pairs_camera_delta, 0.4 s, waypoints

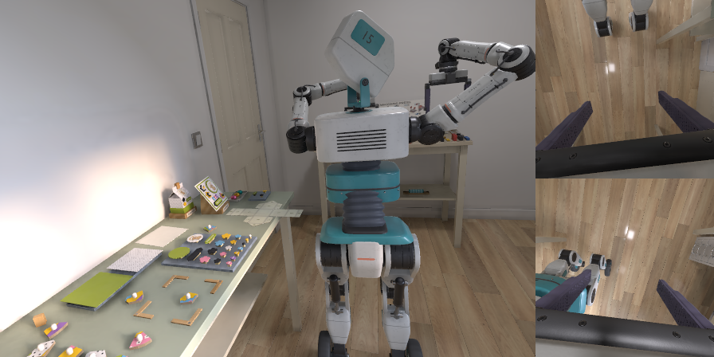R 749 -275 1258, 12 95 29, 96 -4 -27, 128. L 483 -242 1535, 13 95 29, -96 4 27, 128. Base. Camera 1377, -12 -95 -29

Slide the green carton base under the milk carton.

R: position x=+0 y=+0 z=+1 | base forward=+10 left=+0 turn_left=+8.6
